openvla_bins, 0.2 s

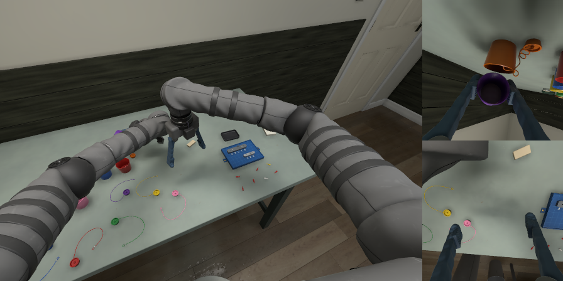R -89 49 663, 0 69 72, 78 -45 44, 124. L -400 -14 808, -84 20 51, -21 75 -62, 47. Camera 648, 0 -69 -72

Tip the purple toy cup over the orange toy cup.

128 128 128 128 128 128 255 122 128 126 140 162 71 81
